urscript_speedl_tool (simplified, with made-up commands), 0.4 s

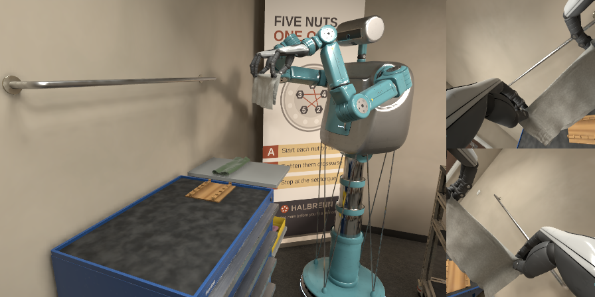R 148 3 1312, -40 91 -13, -86 -42 -28, 0, tips 13 41 123, 18 53 125, 5 53 125. L 195 4 1116, -42 91 -7, 89 42 16, 0, tips 15 -44 123, 22 -55 125, 4 -52 124. Base. Camera 1439, 0 24 97, 100 1 0

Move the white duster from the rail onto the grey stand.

right: speedl(in_tool([0.000, -0.030, 0.066, 0.00, 0.00, 0.00]), a=5)
right: rq_move(254)
right: set_thumb([0.000, 0.000, 0.000])
right: set_index([0.000, 0.000, 0.000])
right: set_middle([0.000, 0.000, 0.000])
left: speedl(in_tool([-0.001, 0.033, 0.066, 0.00, 0.00, 0.00]), a=5)
left: rq_move(255)
left: set_thumb([0.000, 0.000, 0.000])
left: set_index([0.000, 0.000, 0.000])
left: set_middle([0.000, 0.000, 0.000])
set_base([0.000, 0.000, 0.000])
